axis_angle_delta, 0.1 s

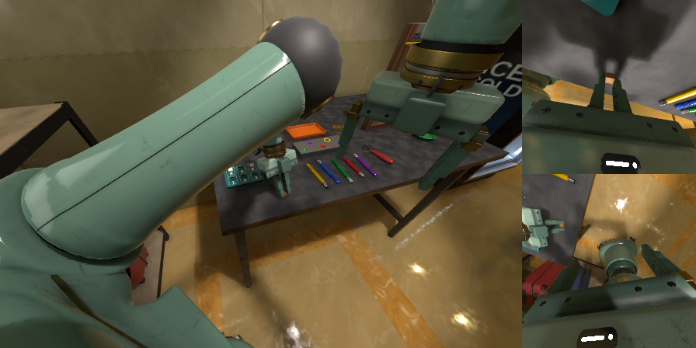R 475 13 1060, 0 0 -100, 0 -100 0, 110. L 530 195 822, -16 -41 -90, 92 -39 1, 15. Camera 196 47 1239, 59 42 -69, 58 -82 0

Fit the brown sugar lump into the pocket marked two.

right position: 0.0 0.0 0.0
left position: 0.0 0.1 0.4; rotation: -0.02 0.10 -0.99 0.3; gripper: 0.0
